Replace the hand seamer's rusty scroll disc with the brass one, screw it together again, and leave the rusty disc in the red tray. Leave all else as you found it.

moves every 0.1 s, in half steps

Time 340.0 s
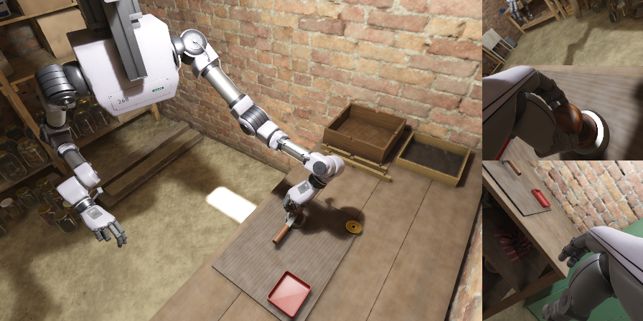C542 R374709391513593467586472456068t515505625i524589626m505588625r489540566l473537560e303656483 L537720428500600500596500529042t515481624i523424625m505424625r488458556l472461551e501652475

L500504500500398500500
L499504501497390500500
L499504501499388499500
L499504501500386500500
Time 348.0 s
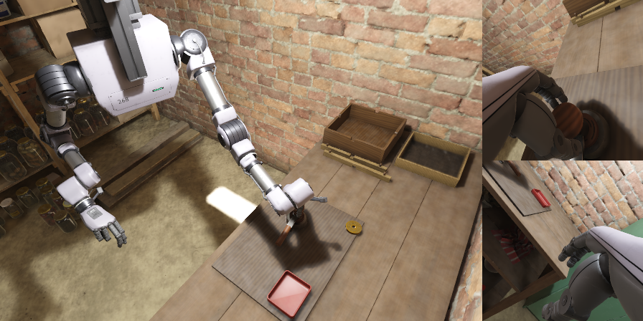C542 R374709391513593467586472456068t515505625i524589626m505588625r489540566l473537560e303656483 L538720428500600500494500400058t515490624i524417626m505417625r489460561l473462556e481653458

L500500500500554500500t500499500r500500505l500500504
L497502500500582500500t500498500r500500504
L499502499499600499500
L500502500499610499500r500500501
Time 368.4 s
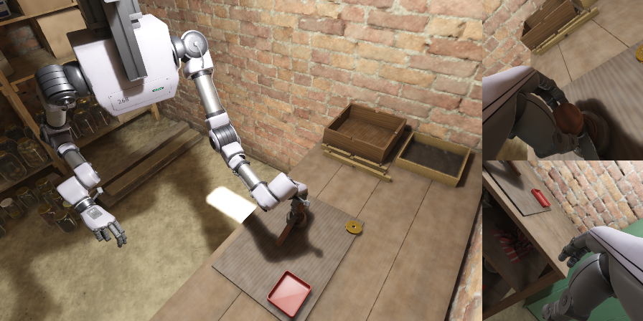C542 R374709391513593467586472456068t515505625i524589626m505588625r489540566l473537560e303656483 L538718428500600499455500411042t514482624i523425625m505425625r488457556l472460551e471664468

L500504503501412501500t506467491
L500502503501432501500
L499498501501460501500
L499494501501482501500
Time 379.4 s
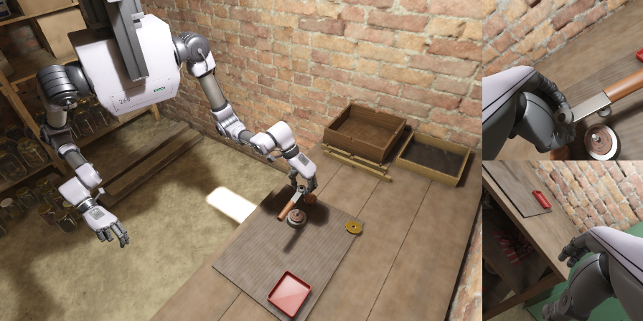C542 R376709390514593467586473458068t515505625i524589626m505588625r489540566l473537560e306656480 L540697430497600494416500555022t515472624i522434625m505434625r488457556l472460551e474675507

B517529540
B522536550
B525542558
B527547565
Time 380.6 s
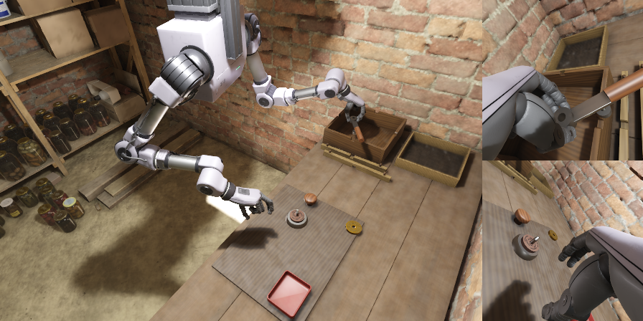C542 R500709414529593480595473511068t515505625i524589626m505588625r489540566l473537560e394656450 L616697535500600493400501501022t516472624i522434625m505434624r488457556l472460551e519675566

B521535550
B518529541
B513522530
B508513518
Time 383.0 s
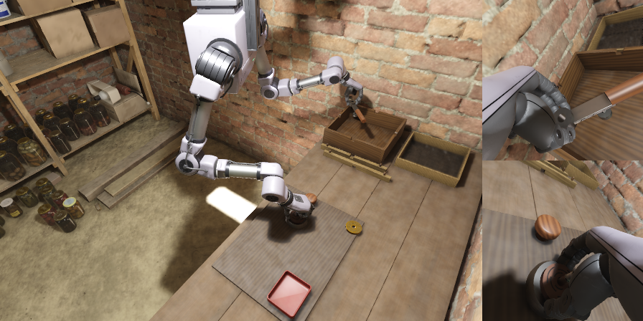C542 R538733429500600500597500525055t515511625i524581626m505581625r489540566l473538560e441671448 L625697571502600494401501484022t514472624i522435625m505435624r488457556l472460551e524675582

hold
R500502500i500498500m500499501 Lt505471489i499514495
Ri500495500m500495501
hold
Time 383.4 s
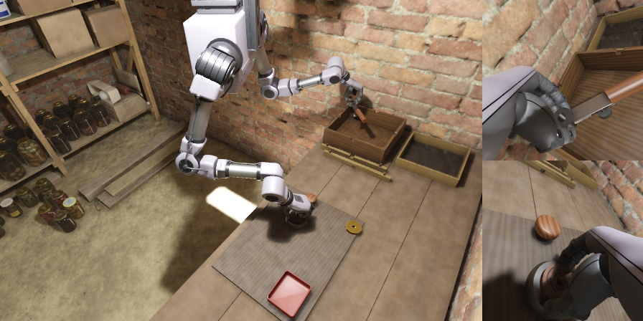C542 R539733429501600500597499525054t515510625i523579626m505580625r489540566l473538560e441671448 L625697571502600493401500484022t515472624i522435625m505435624r488457556l472460551e524675582

Rt500501500i500495500m500495500
Rt500501500i499495500m500494500
Rt500501500i500498500
Rt500501500i500500499
Rt500501500m500494500
Rm500494499
Rt500501500i500501500
Rt500506500i500499501m500496499
Rt501519498i499492499m500491497r500500497l500500498
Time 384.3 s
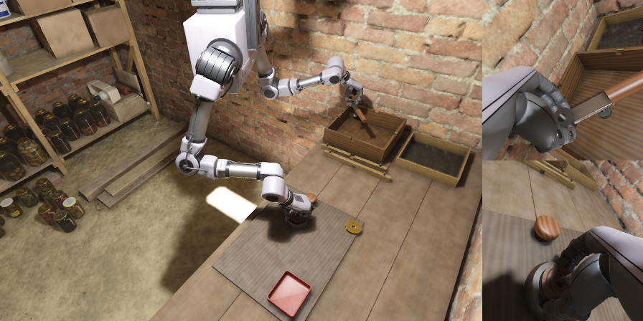C542 R539733429501600500597499525053t515509625i523577625m505577626r489540566l473538560e441671448 L625697571502600493401501484022t515472624i522435625m505435624r488457556l472460551e524675582

Rt502530495i499486498m500485496
Rt502532494i499485497m500483495r500500497l500500497
Rt502533493i499484497m500481495r500500497
Ri499483497r500500497l500500498
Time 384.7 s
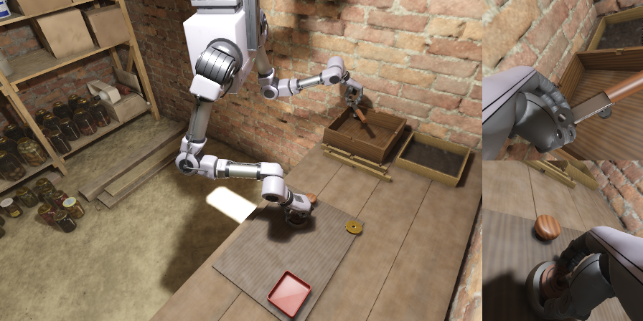C542 R539733429501600500597499525049t515512624i523575625m505576625r489540563l473538557e441671448 L625697571502600493401500484022t515472624i522435625m505435624r488457556l472460551e524675582

Rr500500497l500500498
Rt503533493r500500497l500500498
hold
R497502500m500483495r500501497l500501498
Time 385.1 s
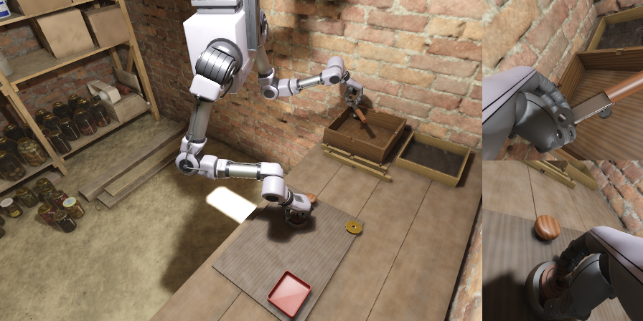C542 R539733429501600500597499525049t515511625i523574625m505576625r489540559l473538554e441671448 L625697571502600493401500484022t515472624i522435625m505435624r488457556l472460551e524675582

R497494500
R497484500
R500470500i499484496r500501499l500501498
R500458500
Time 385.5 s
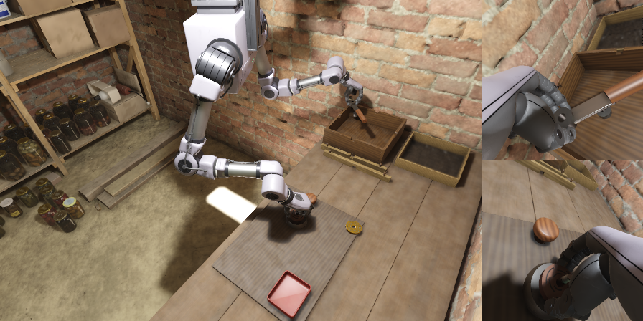C542 R538730429500600500597500525049t515512625i523575626m505576626r488541557l473539553e440670447 L625697571501600493401500484022t515472624i522435625m505435624r488457556l472460551e524675582

R500454500
R500454500
R500462500
R501476499
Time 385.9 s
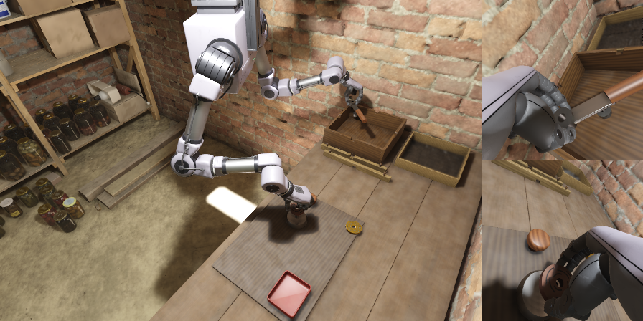C542 R538720429500600500597500525049t515512625i523574625m505576626r488542556l472539551e438669443 L625697571501600493401500484022t515472624i522435625m505435624r488457556l472460551e524675582

hold
R500496500
Lt503471490m500513495
hold
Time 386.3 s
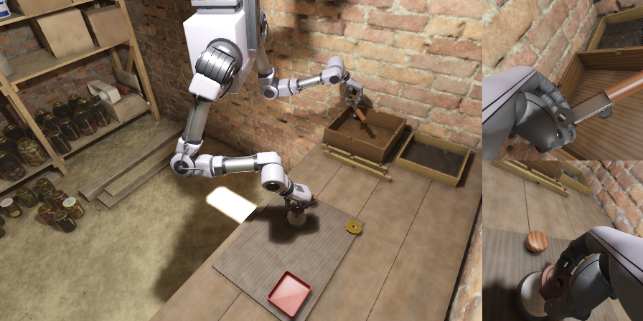C542 R538719429500600500597500525049t515512625i523574625m505576626r488542556l472539551e437668442 L625697571502600494401500484022t515472624i522435625m505435624r488457556l472460551e524675582

R500498497
R498498483
R493498466
R488496436
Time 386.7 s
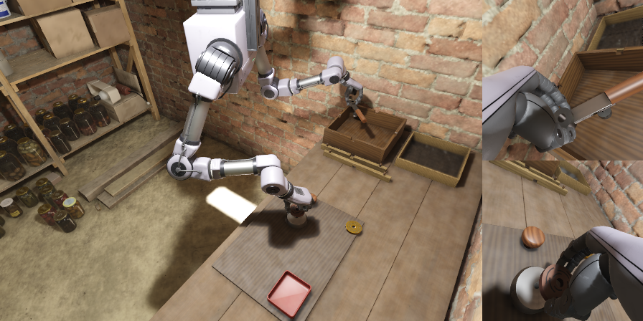C542 R537719424500600500597500525049t515512625i523574625m505576626r488542556l472539551e436666437 L625697572501600493401500484022t515472624i522435625m505435624r488457556l472460551e524675582

R482494411
R480492394
R480494394
R480498394
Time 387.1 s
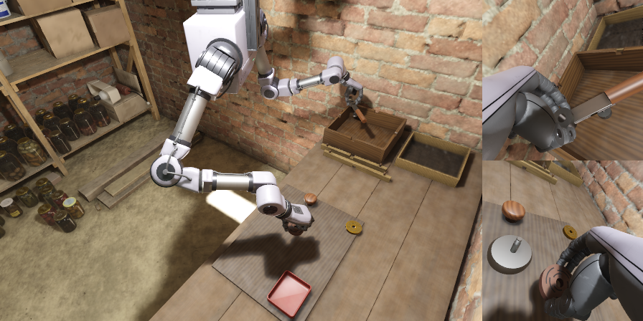C542 R533718404500600500597500525049t515512625i523574625m505576626r488542556l472539551e433647409 L625697571501600493401500484022t515472624i522435625m505435624r488457556l472460551e524675582

R478502391
R479508393
R479516393
R481524391499500499500
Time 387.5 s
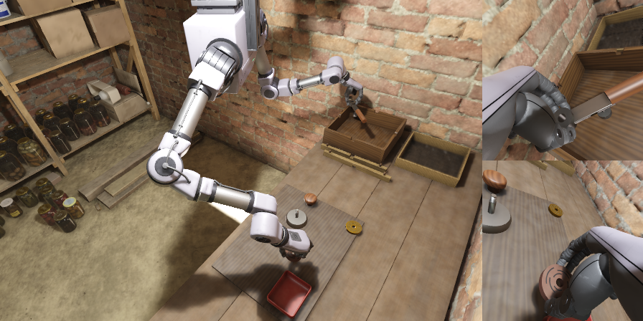C542 R528721377500600500597500525049t515511625i523574625m505576626r488542556l472539551e438631394 L625697571502600493401500484022t515472624i522435625m505435624r488457556l472460551e524675582

R480528394
R481526401
R482522408
R485518430
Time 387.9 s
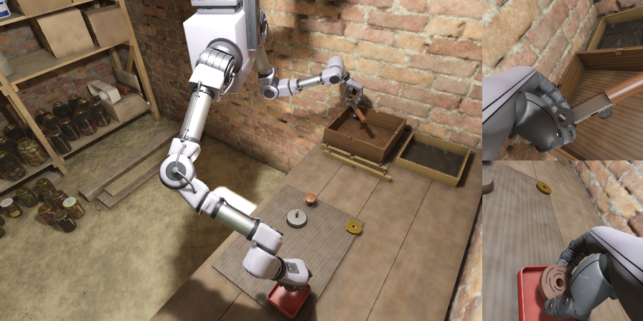C542 R524726356501600500597499525049t515511625i523574625m505576626r488542556l472539551e447636393 L625697571502600494401501484022t515472624i522435625m505435624r488457556l472460551e524675582

R491512457
R495506480
R499500493
hold
hold
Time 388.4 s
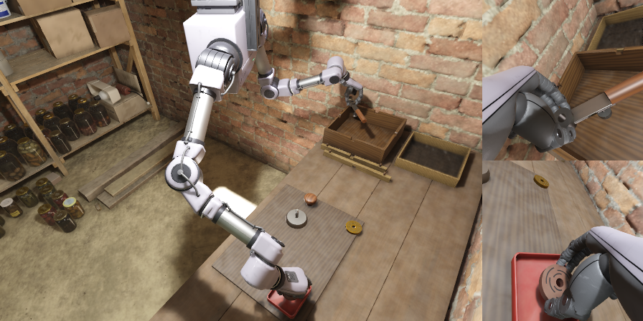C542 R523727353501600500597499525049t515511625i523574625m505576626r488542556l472539551e451638393 L625697571502600493401500484022t515472624i522435625m505435624r488457556l472460551e524675582

R500512503
R497524505
R495536507501498499500
R496538504
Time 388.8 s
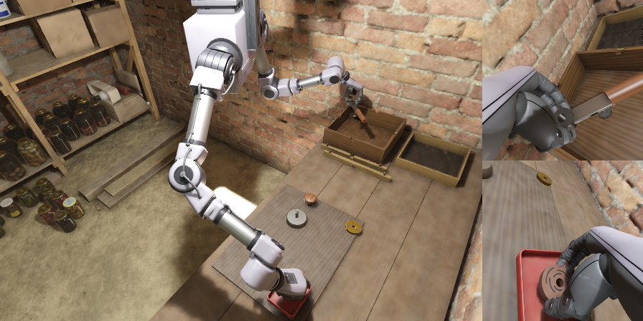C542 R522732354501600500597499525049t515511625i523574625m505576626r488542556l472539551e452643396 L625697572502600494401500484022t515472624i522435625m505435624r488457556l472460551e524675582

R500530503
R501518501t503526496i499488498m500487497r500501500l500501500
Rt501509499i500496499m500496499
R500502500t500499500i500501500m500501500r500499500l500499500
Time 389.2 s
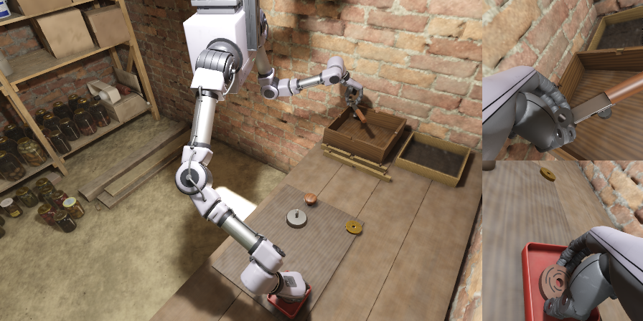C542 R523737354501600500597499526050t515511625i523575625m505576626r488543556l472540551e455646398 L625697571502600493401501484022t515472624i522435625m505435624r488457556l472460551e524675582

Rr500499500l500499500
Rt499499500
Ri500501500m500501500
Rt500498500i500503500m500503500
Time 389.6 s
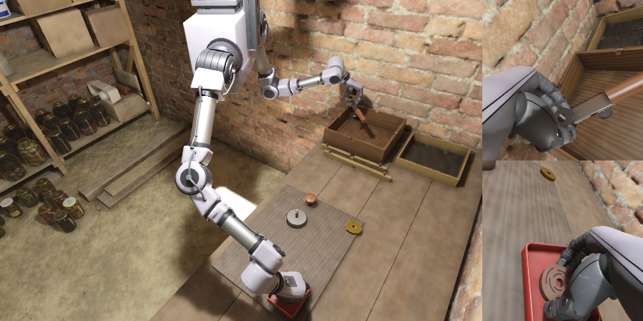C542 R523737354501600500597499526053t515509624i523576625m505578626r488542556l472539551e455646398 L625697571502600493401500484022t515472624i522435625m505435624r488457556l472460551e524675582

Rt500495500i501509500m500508500r500499503l500499502
Rt500496500i501507500m500508499r500499505l500499505
Rt500497500m500507499r500498506l500499506
Rt500499500m500502500r500499506l500499505
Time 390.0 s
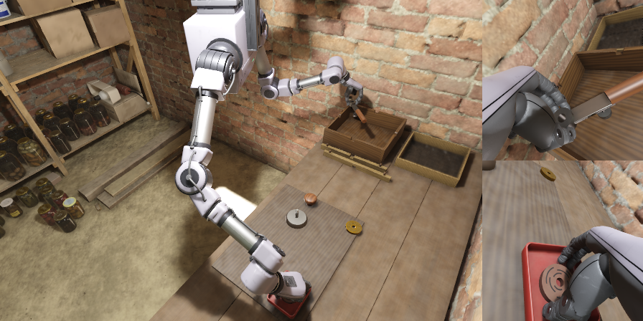C542 R523737354501600500597499526064t515506624i524584625m505586625r489540561l473538556e455646398 L625697571502600493401500484022t515472624i522435625m505435624r488457556l472460551e524675582

Rt500500499m500499500r500500505l500500503
Rt500501500m500499500l500500502
Rt500507500i500497500m500497500
R500500500t501519499i499491499m500491499r500500498l500500499
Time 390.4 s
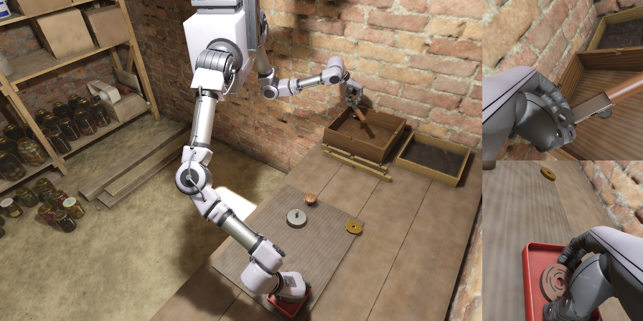C542 R522737354501600500597499526063t515507624i524584625m505585625r489540566l473538559e455646398 L625697571502600493401500484022t515472624i522435625m505435624r488457556l472460551e524675582

R500498500t502529497i499486499m500487498r500500497l500500497
R501486501t500498500i500503500m500501500r500500501l500500501
R504468502499502499500t500494500i500505500m500504500
R511446509499504496500t500492500i500505500
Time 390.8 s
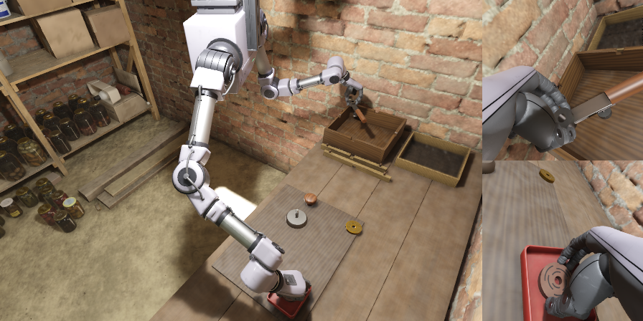C542 R523734354501600500597499525055t515513624i524582625m505583625r489540565l473538559e453644396 L625697572501600493401500484022t515472624i522435625m505435624r488457556l472460551e524675582

R523434523500506494500t500497500i500501500m500501500
R539438543500510492500t500497500i500502500m500502500
R555446561499514487500t500496500i500504500m500504500
R563460570498516486500
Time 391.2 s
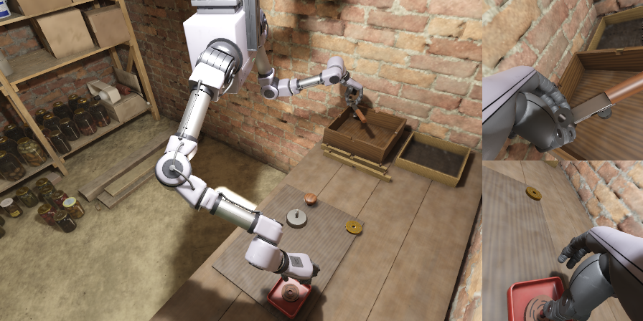C542 R531721362507600498598493518063t515508624i524586625m505586625r489540566l473538560e444632392 L625697571501600493401500484022t515472624i522435625m505435624r488457556l472460551e524675582

R570470575499518484500 Lt504471489i499515494m500512495
R571482579499518484500
R572492578498518483500
R575498578498520483500
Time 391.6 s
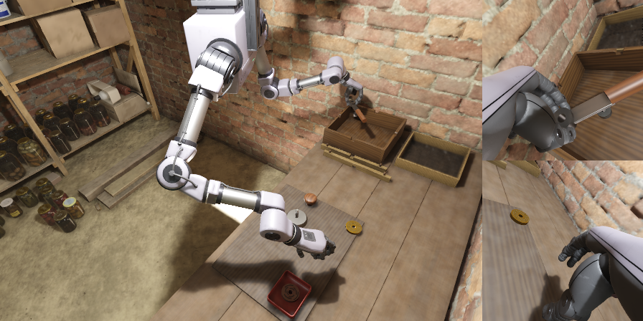C542 R546716379518598496598482505068t515505624i524588625m505588625r489540566l473538560e441646403 L625697571502600494401500484022t515472624i522435624m505435624r488457556l472460551e524675582

R576500579498520483500
R574500579498520483500
R572504578497520484500
R571512576497518484500
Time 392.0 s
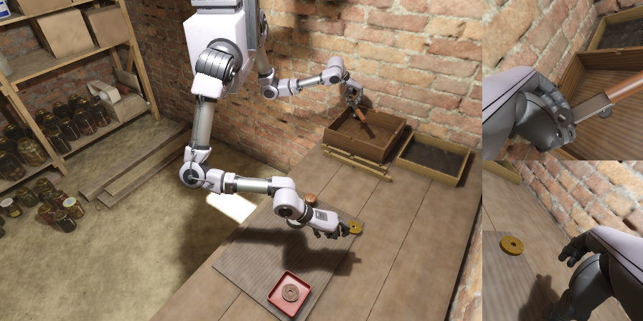C542 R563716396529595491595470490068t515505624i524588625m505588625r489540566l473538560e451669429 L625697571502600494401501484022t515472624i522435624m505435624r488457556l472460551e524675582

R570520575497518484500
R564530569498518486500
R559536563499516487500
R543530548498510491500
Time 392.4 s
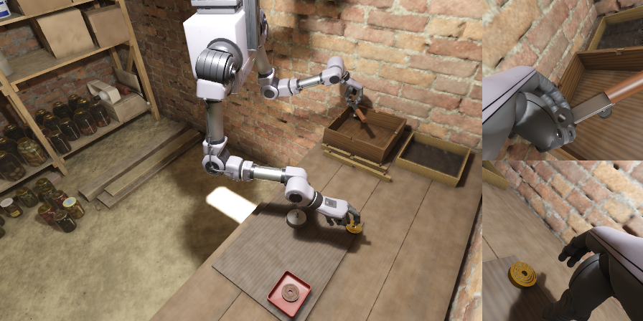C542 R578722410537592486589460479068t515505624i524588625m505588625r489540566l473538560e465678455 L625697572502600494401501484022t515472624i522435624m505435624r488457556l472460551e524675582

R528520531497506494500
R512510513499504496500
hold
hold
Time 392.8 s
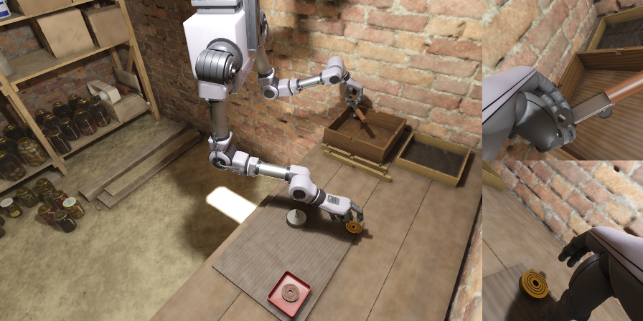C542 R582724415540590483587457476068t515505624i524588625m505588625r489540566l473538560e469679461 L625697571502600494401501484022t515472624i522435624m505435624r488457556l472460551e524675582

hold
hold
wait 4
R504502499503500506500t500504500i500496500m500497500
R510506499504500510500t500505500i500495500m500495500
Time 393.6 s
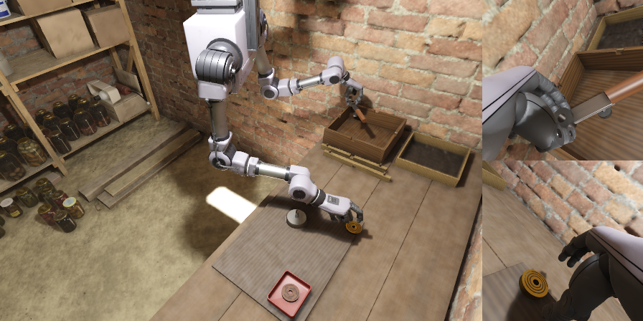C542 R581725414538591484588459476067t515506624i524588625m505588625r489540566l473538560e470679461 L625697571501600494401500484022t515472624i522435624m505435624r488457556l472460551e524675582

R520508501508500517500t500505500i500495500
R524512503510500526500t500501500i500499500m500499500
R528514502512498532500t500509500i500496500m500496500r500500499l500500499
R530516503514498533500t500501500i500498500m500499500r500499500l500499500
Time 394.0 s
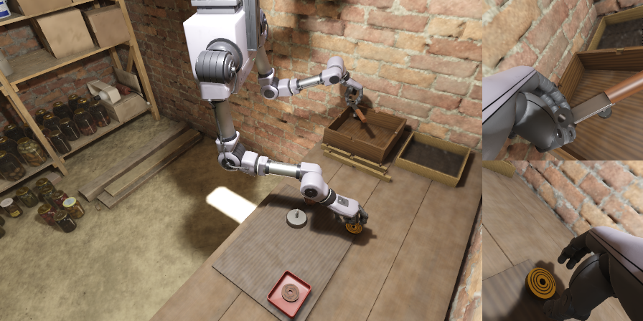C542 R586728415522597491594477474058t515511624i524583625m505583625r489540566l473538560e480678458 L625697571502600494401501484022t515472624i522435624m505435624r488457556l472460551e524675582

R528520502512500532500t500505500i500497500m500497500r500500499l500500499
R527528503511500528500t500498500i500501500m500500501r500500501l500500501
R518536502509500519500
R508538500505500512500i500501500
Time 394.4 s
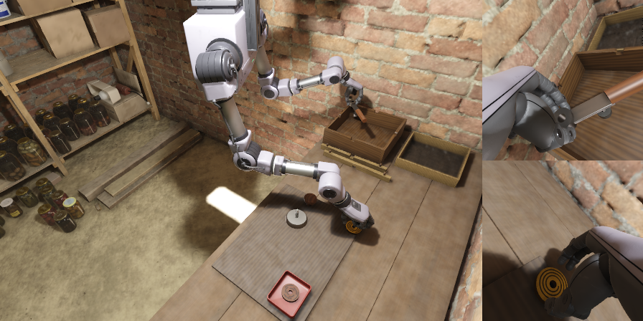C542 R590734416502600500596498473054t515513624i524582625m505582626r489540566l473538560e493676455 L625697571502600494401501484022t515472624i522435624m505435624r488457556l472460551e524675582

R503530500
R503516500m500500499l500500499
R500508500
hold
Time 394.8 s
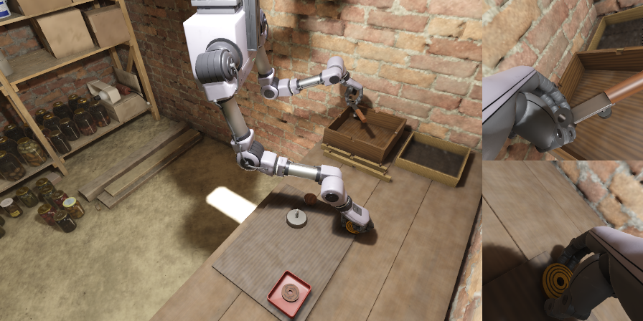C542 R591738416500600500596500473055t515512624i524582625m505582625r489540567l473538560e496675455 L625697571502600494401500484022t515472624i522435624m505435624r488457556l472460551e524675582

Rt500502500i500498500m500498500
Rt500505500i500495500m500495500
Rt500509500i499492500m500491500
Rt500510500i500499500m500495500
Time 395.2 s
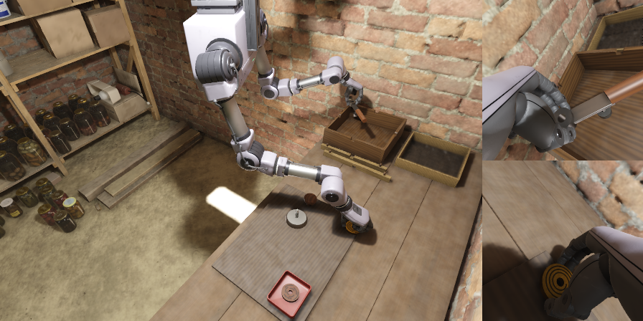C542 R591738416500600500596500473050t515512625i523578626m505577625r489540567l473538559e496675455 L625697571502600493401500484022t515472624i522435624m505435624r488457556l472460551e524675582

Rt500507500i500498500m500499500r500500499
Rt501519497i500493499m500494498r500500497l500500498
Rt502530493i499486498m500488496
R500502500t502533492i499485497m500487496r500500497l500500497
Rt503534491i499483497m500484496r500500497
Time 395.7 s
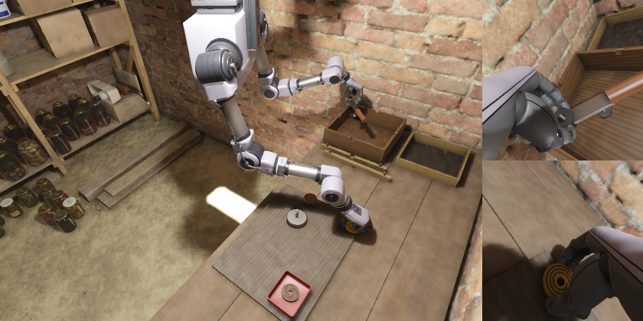C542 R591738416499600500596501473048t515515624i523578625m505577625r489540563l473538557e496675455 L625697571502600493401500484022t515472624i522435624m505435624r488457556l472460551e524675582

Ri499482497r500500497l500500498
Rr500500497l500500498
Rm500483495r500500497l500500498
Lt505471489m500512496
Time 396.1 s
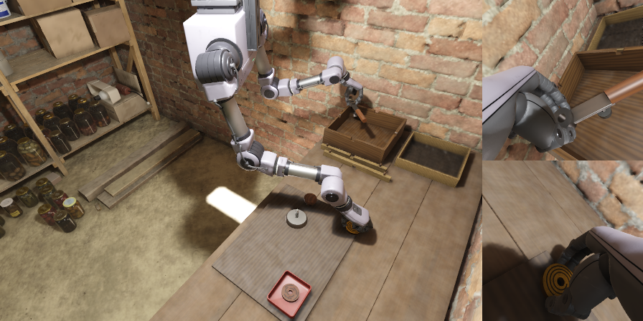C542 R591738416500600500596500473047t515515625i523577625m505577625r489540559l473538554e496675455 L625697571502600493401500484022t515472624i522435624m505435624r488457556l472460551e524675582

R500500500r500501497l500501498
R500492500
R497480500
R489462502500496500500r500501499l500501498
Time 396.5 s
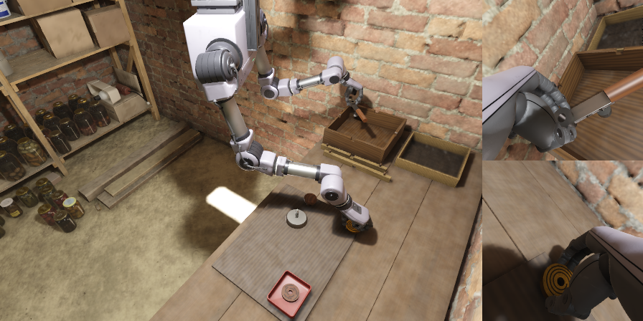C542 R590736416500600500596500473047t515515625i523577626m505577625r488541557l473539553e495676455 L625697572501600493401500484022t516472624i522435625m505435624r488457556l472460551e524675582

R476450506500492500500
R456442510500486500500
R437442514500480500500r500501499l500501499
R424450517500476500500
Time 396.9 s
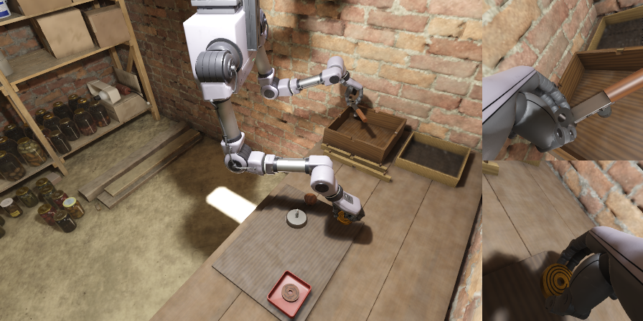C542 R581725418500600500599500483047t515515625i523577626m505577625r488542556l472540551e484678455 L625697571501600493401500484022t516472624i522435625m505435624r488457556l472460551e524675582

R418458520500474500500
R410472522501472501500
R408486520501472501500
R404494522501472501500
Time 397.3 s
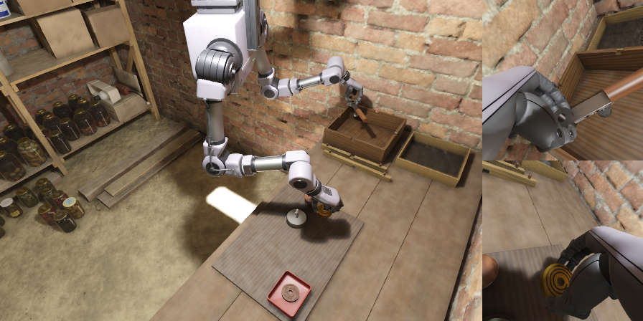C542 R560718423500600499600500506047t515515625i523577626m505577625r488543555l472540550e464677451 L625697571501600493401500484022t516472624i522435625m505435624r488457556l472460551e524675583

R405500523503472500500
R410504522503474500500
R420506518500480500500
R440506514500486500500
